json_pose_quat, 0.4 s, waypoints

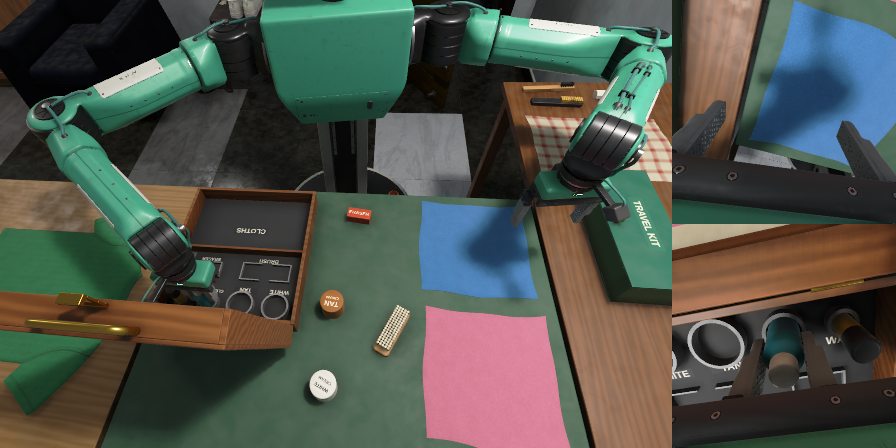R 592 -328 53, 2 -1 -100, -14 -99 1, 34. L 512 394 152, -1 0 -100, 0 -100 0, 110. Base. Camera 908 -3 767, -56 -3 -83, 3 100 -6
{"right": {"position": [0.592, -0.328, 0.053], "rotation": [0.004, 0.997, -0.070, 0.011], "gripper": 0.034}, "left": {"position": [0.512, 0.394, 0.152], "rotation": [0.000, 1.000, -0.001, -0.004], "gripper": 0.110}, "base": [0.000, 0.000, 0.000]}

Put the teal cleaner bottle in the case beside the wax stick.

{"right": {"position": [0.592, -0.328, 0.050], "rotation": [0.004, 0.997, -0.070, 0.012], "gripper": 0.029}, "left": {"rotation": [0.001, 1.000, -0.001, -0.004]}}
